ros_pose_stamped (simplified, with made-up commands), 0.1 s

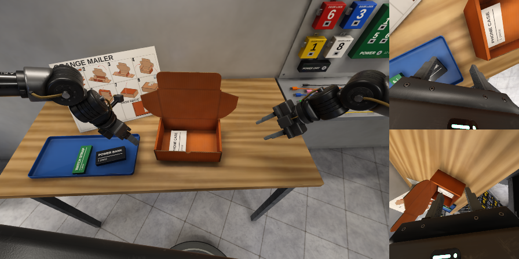R 554 -186 167, 10 59 -80, -71 -52 -47, 51. L 498 309 116, 20 -19 -96, -48 -87 7, 80. Base. Head 7 53. Camera 124 9 695, 60 7 -79, 12 -99 0
right_pose: {position: {x: 0.5544, y: -0.1856, z: 0.1673}, orientation: {x: -0.868, y: 0.383, z: 0.075, w: 0.306}}
right_gripper: {position: 0.0507}
left_pose: {position: {x: 0.4977, y: 0.3094, z: 0.1160}, orientation: {x: 0.961, y: -0.241, z: 0.119, w: 0.068}}
left_gripper: {position: 0.0801}
base: {forward: 0.0000, left: 0.0000, turn_left: 0.000}
head: {pan: 0.122, tilt: 0.918}

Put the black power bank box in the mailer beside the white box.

right_pose: {position: {x: 0.5544, y: -0.1857, z: 0.1672}, orientation: {x: -0.868, y: 0.383, z: 0.074, w: 0.305}}
left_pose: {position: {x: 0.4900, y: 0.3314, z: 0.1129}, orientation: {x: 0.939, y: -0.317, z: 0.114, w: 0.067}}
